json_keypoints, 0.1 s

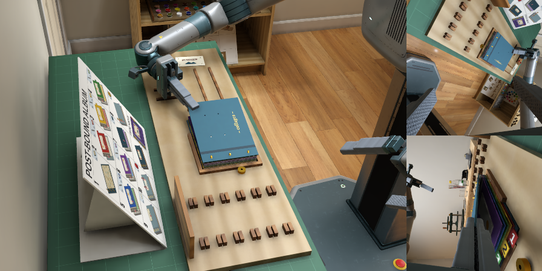R 624 -97 81, -29 95 -15, -2 -16 -99, 2. L 460 449 300, 8 -74 -66, 55 -52 65, 128. Base. Camera 959 926 924, -25 -71 -66, -95 31 3
{"right": {"points": [659.1, -210.3, 99.1, 624.3, -95.1, 92.2, 624.0, -98.7, 70.4]}, "left": {"points": [450.4, 538.3, 379.2, 501.3, 410.6, 347.8, 419.6, 487.6, 251.3]}, "base": [0.0, 0.0, 0.000]}

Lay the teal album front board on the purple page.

{"right": {"points": [658.9, -210.6, 98.6, 624.1, -95.5, 91.0, 623.8, -98.7, 71.3]}, "left": {"points": [447.9, 531.5, 371.9, 506.8, 406.6, 343.4, 405.3, 466.8, 254.1]}, "base": [0.0, 0.1, 0.000]}
